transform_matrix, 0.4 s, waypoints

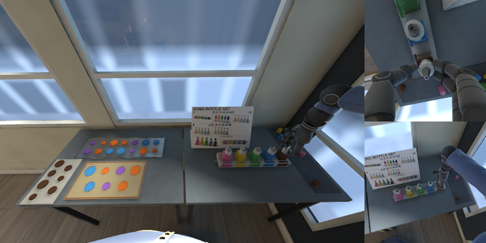R 701 -499 921, 0 -1 -100, 100 -8 0, 34, tips 0 -29 176, 15 26 177, -15 28 178. Base. Camera 138 11 1527, 73 17 -66, 23 -97 -1
matrix: 0.084 0.996 -0.005 0.701 0.996 -0.084 -0.006 -0.499 -0.007 -0.004 -1.000 0.921; gripper: 0.034; thumb: 0.000 -0.029 0.176; index: 0.015 0.026 0.177; middle: -0.015 0.028 0.178
base: 0.000 0.000 0.000

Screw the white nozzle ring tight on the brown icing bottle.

matrix: -0.641 0.767 -0.008 0.702 0.767 0.641 -0.009 -0.501 -0.002 -0.012 -1.000 0.921; gripper: 0.037; thumb: 0.000 -0.030 0.176; index: 0.015 0.029 0.177; middle: -0.015 0.029 0.178
